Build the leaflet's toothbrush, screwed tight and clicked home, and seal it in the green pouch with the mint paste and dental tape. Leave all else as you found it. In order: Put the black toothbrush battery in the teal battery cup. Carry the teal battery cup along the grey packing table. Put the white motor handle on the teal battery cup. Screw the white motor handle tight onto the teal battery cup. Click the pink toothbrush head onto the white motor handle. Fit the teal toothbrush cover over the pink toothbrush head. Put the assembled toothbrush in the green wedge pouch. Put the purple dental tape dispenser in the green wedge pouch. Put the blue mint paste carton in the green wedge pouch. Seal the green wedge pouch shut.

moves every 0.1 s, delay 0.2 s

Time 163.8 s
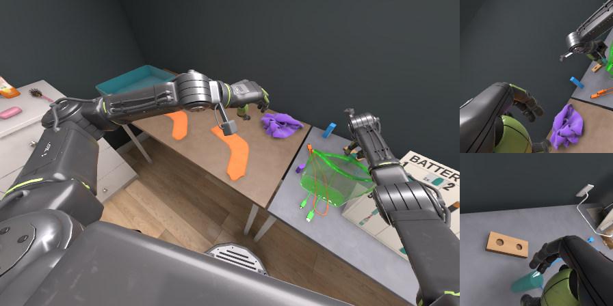C552 R641638354500600500600500498038t515519624i524572625m507572625r490540566l479539559e597584279 L521576349530587539418544465034t515478624i524429625m506429625r490460566l478461559e411560318

Rt500505500i500495500m500495500
Rt500505500i500495500m500495500
Rt500505500i500495500m500495500
Rt500505500i500494500m500495500
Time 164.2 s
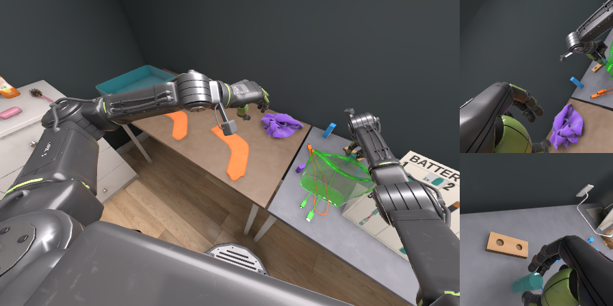C552 R641638354500600500600500498025t515525625i524566626m507565625r490540566l479539559e597584279 L521576349530587539418544465034t515478624i524429625m506429625r490460566l478461559e411560318

Rt500501500i500494500m500499500
Rt500502499i500498499m500498499
Rt501510497i499497498m499495497r500500499
Rt502519495i499494498m499492497r500500497l500500497
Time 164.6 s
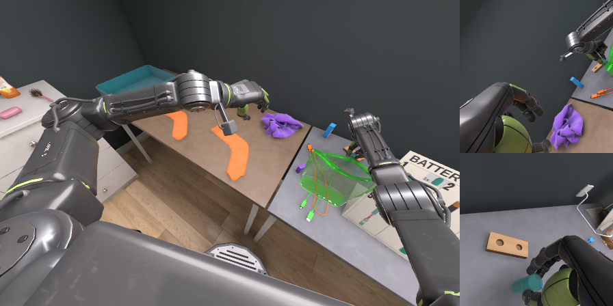C552 R641638354500600500600500498020t515526625i524560626m507563626r490540566l479539559e597584279 L521576349530587539418544465034t515478624i524429625m506429625r490460566l478461559e411560318

Ri499493498
Rt501516496r500500497l501500497
Ri498492497m500491496r500500497l501501498
Rl501501498
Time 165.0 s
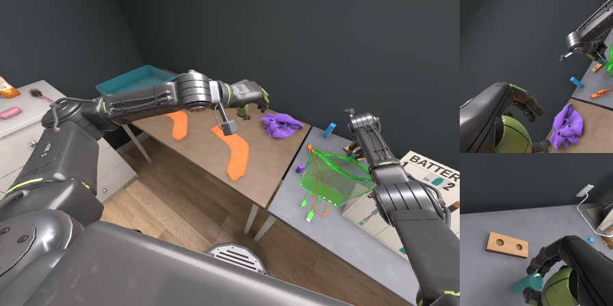C552 R641638354500600500600500498017t516530624i524561626m506563626r490540563l478540557e597584279 L521576349530587539418544465034t515478624i524429625m506429625r490460566l478461559e411560318

Rr500500497l500500498
R500498498r500501497l500500498
hold
R499492498m500492497r500501498l500501498
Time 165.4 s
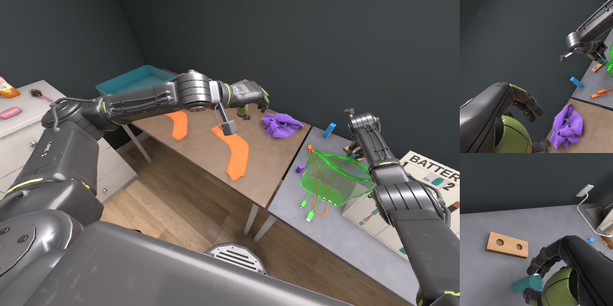C552 R641638354500600500600500498017t515529624i524561625m506562625r490540560l479540554e597584279 L521576349530587539418544465034t515478624i524429625m506429625r490460566l478461559e411560318

R498480498
R496473499504500497500
R492474499511498492500r500501499l500501499e516512479
R489476497516497488500t501516495m500491496
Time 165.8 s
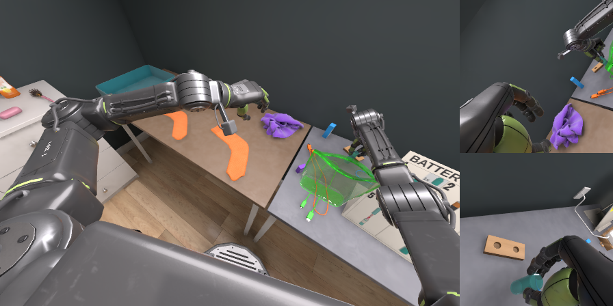C552 R640634353500600500600500498017t515529624i524561625m506562625r490541558l478541552e598583278 L521576349530587539418544465034t515478624i524429625m506429625r490460566l478461559e411560318

R485474497519497487500t501518494i499491497m500490496r500501499
R481471499521496487500t501520493i498490496m499489495r500501499
R477465501521495487500t501521493
R475460503517494489500r500501499
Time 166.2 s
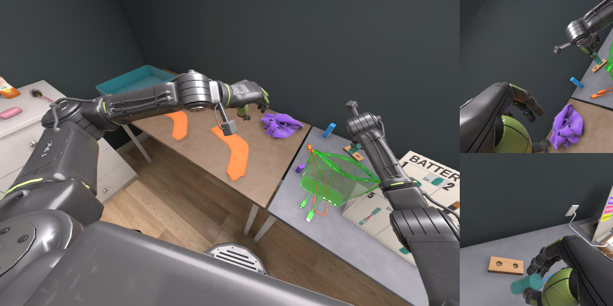C552 R635621355518595526598482500017t515529624i524560625m507562625r490542557l478542551e605590267 L521576349530587539418544465034t515478624i524429625m506429625r490460566l478461559e411560318

R475455505508492493500t502521493e505493501
R474452506500490496500e504484510
R474451506496488497500e502481515
R475453506495488498500e500480517
